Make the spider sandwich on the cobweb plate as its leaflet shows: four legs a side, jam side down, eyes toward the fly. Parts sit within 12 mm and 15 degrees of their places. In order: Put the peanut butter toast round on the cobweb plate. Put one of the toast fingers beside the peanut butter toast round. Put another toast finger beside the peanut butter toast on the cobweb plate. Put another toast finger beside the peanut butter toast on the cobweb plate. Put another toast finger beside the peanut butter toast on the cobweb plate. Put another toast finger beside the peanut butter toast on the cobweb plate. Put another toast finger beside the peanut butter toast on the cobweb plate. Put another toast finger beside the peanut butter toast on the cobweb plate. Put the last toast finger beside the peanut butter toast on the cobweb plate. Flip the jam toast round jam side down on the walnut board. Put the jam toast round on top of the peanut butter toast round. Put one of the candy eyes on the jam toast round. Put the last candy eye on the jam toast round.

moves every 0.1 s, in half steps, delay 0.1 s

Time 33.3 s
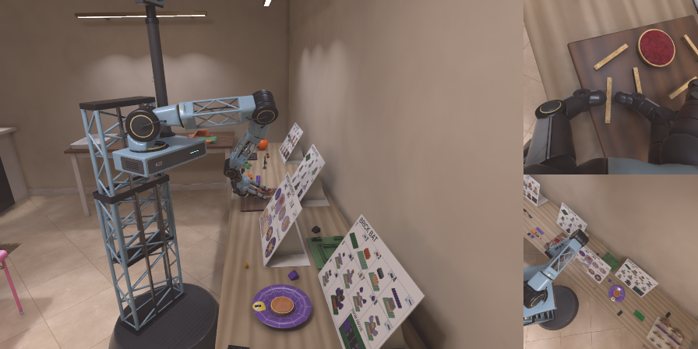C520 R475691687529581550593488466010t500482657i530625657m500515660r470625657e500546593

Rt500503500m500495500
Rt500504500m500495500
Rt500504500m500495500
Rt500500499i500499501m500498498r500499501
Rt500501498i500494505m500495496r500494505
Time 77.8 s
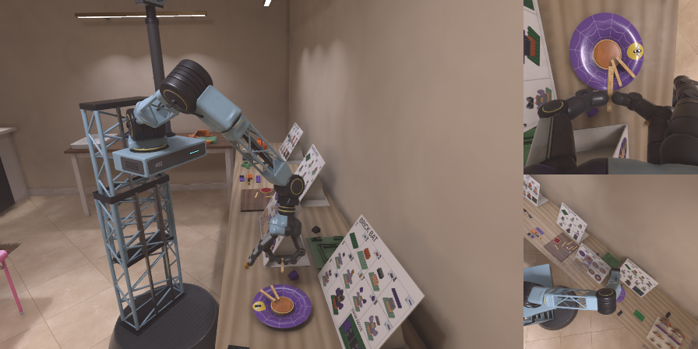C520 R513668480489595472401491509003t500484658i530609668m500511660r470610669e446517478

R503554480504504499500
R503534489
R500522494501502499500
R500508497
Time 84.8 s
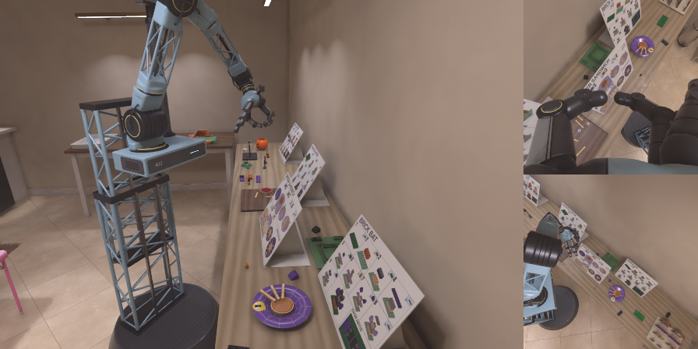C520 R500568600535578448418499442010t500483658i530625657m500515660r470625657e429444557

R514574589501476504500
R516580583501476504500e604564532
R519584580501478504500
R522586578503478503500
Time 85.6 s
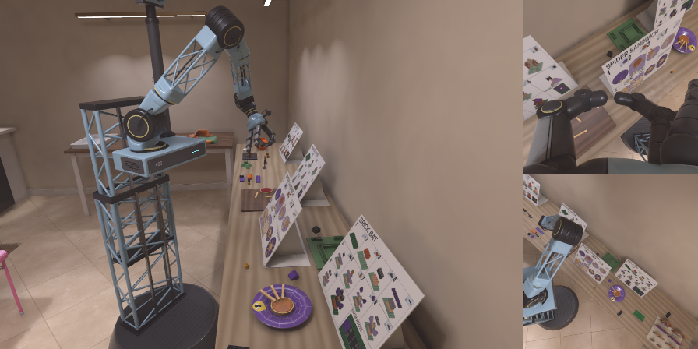C520 R507601634545581461440495420010t500483658i530625657m500515660r470625657e467470573

R527598561501478504500e564582540
R526598559501478504500e557582542
R525600555501478504500e553584541
R525602552503480503500e548584539
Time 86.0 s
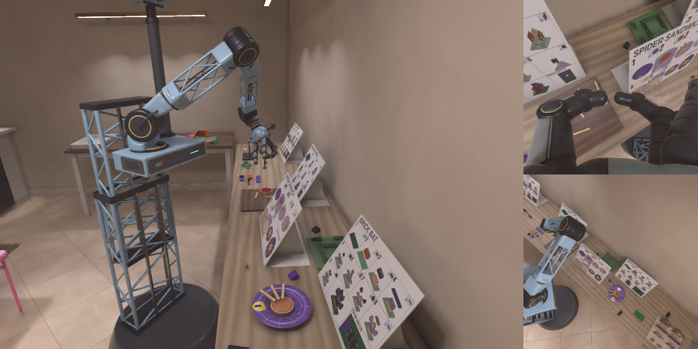C520 R512620646547582468453492412010t500483658i530625657m500515660r470625657e480487582

R524604549503480503500e544584538
R524604546501482504500e539586538
R524606544501482504500e534588536
R526606542501482504500e531590534
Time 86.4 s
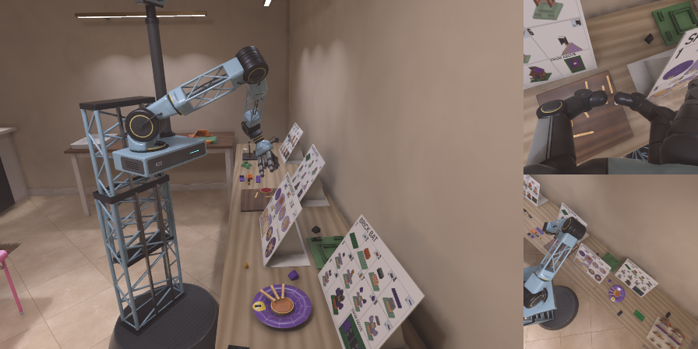C520 R517642657548584474465491407010t500483658i530625657m500515660r470625657e489504591

R524606541503484503500
R524604538503484503500
R520596534501486501500
R519584527500488503500
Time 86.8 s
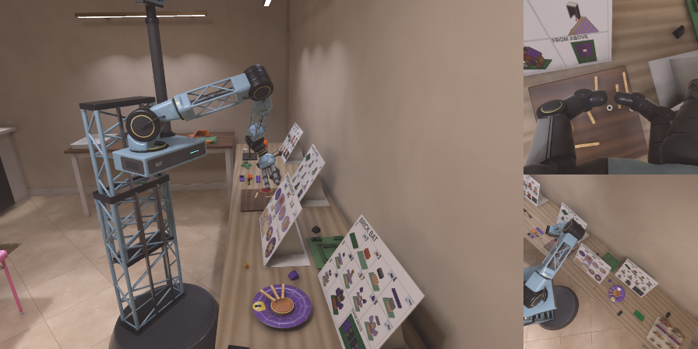C520 R521663666548585479476490404010t500483658i530625657m500515660r470625657e495522599

R513566521501490501500
R511550514501494501500
R507532507503496500500
R506518503
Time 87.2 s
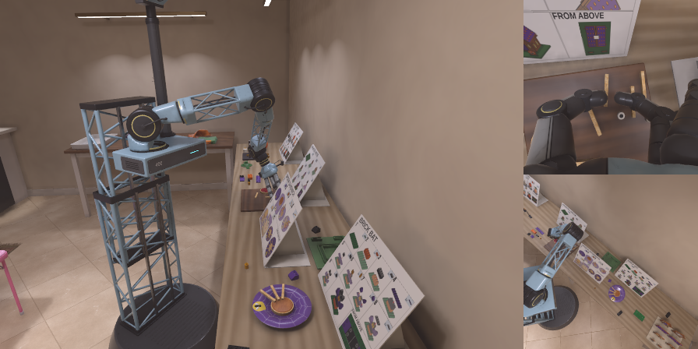C520 R524678671548586482482489402010t500483658i530625657m500515660r470625657e496534605

R501508499
R501502499500500500500
hold
hold
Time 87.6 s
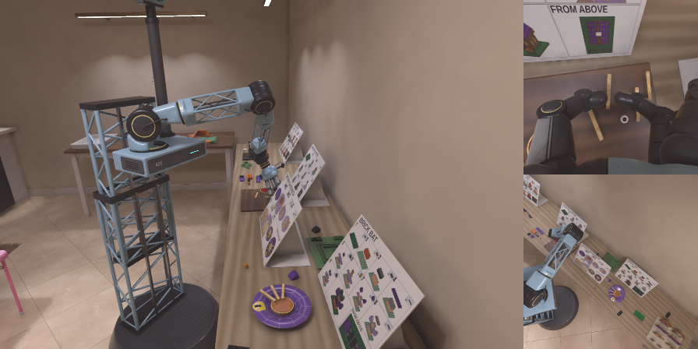C520 R525681671548586483483490402010t500483658i530625657m500515660r470625657e497536605

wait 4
R499498499
hold
hold
hold
R500506500t500498500m500502500
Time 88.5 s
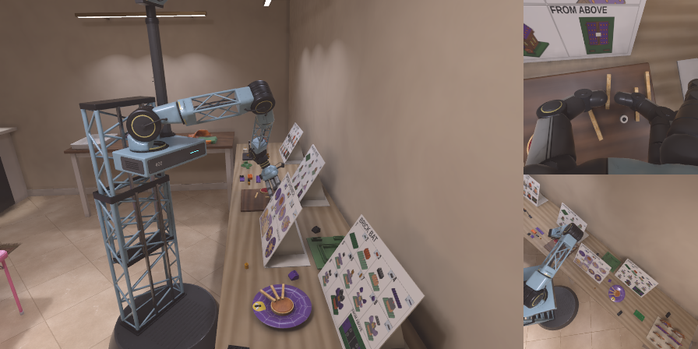C520 R525680671548586483483490402010t500483658i530625657m500515660r470625657e497536605

R500512497t500495500m500505500
R500522497
R500530497
R499536499
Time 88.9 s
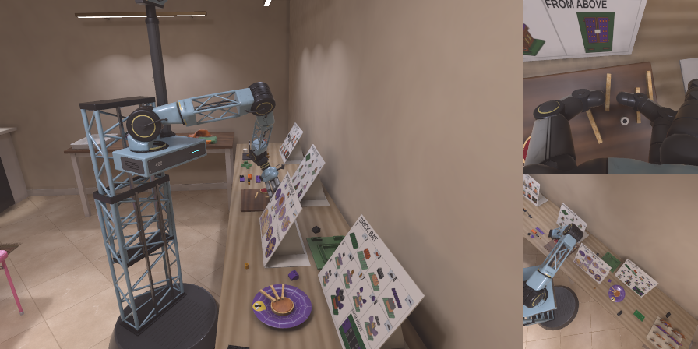C520 R525683671548586482483489402018t500479658i530625657m500520660r470625657e497538605

R496534499
R499526499
R499520499
R499514499
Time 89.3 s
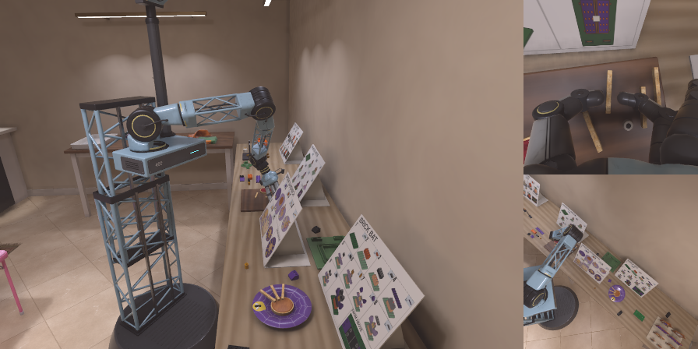C520 R525690671548586482483489402019t500478658i530625657m500520661r470625657e497543607

R499508499
hold
hold
R499502499t500504501m500496500
R499500499t500505501m500494500
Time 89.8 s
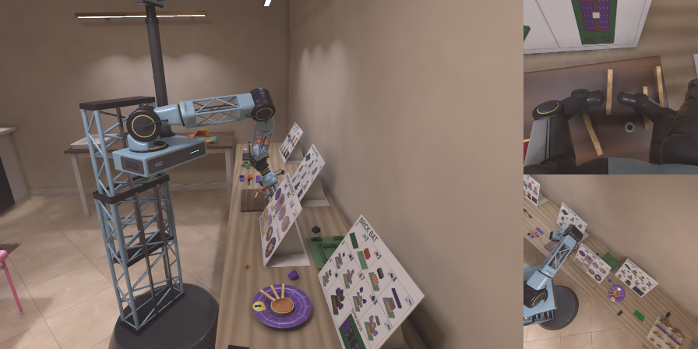C520 R525691671548586483483490402019t500478657i530625657m500520661r470625657e497544607

hold
Rt500504500m500494499
Rt500503500m500494499
Rt500503500m500495500
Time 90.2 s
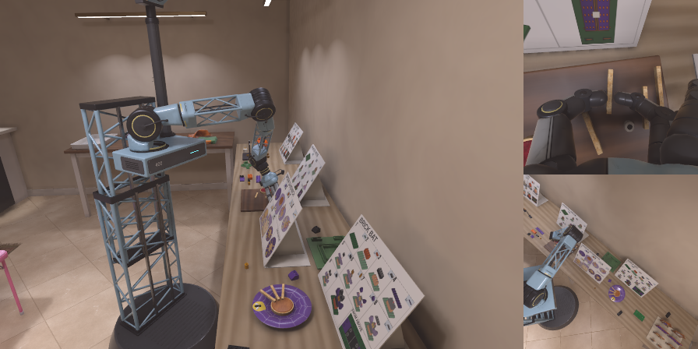C520 R524691671548586483483490402008t500483658i530625657m500514660r470625657e497544607

Rt500503500m500495500
Rt500500499i500499501m500498499r500499501
Rt500501498i500493506m500496497r500494505
Rr500493506
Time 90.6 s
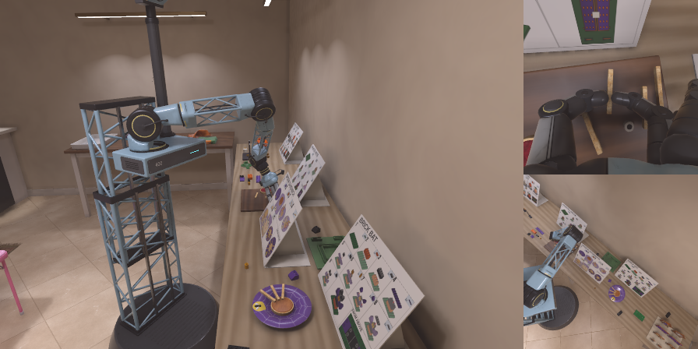C520 R524691671548586483483490402003t500484658i530623659m500510660r470623658e497544607

R500498500t500503499i500492506m500496498r500492506
R500492500t500502500i500492506m500498499r500492506
R500484500i500492506m500497499r500492506
R500476500t500502499i500493505r500494505
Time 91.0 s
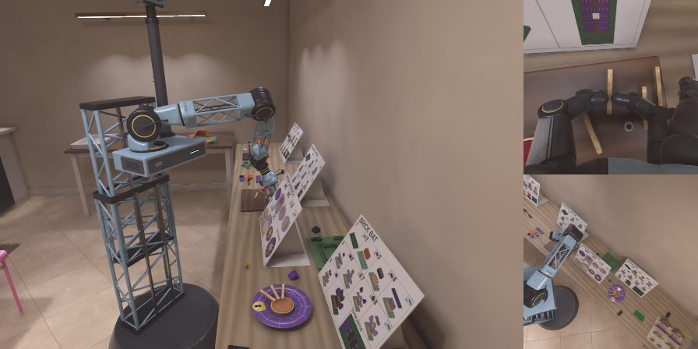C520 R525690671548586482483489402002t500485658i530614665m500510660r470615664e497544607

R500466500r500494504
R500458500i500499501r500497502
R500462500i500500499
R500474500i500501499r500501499e500484489
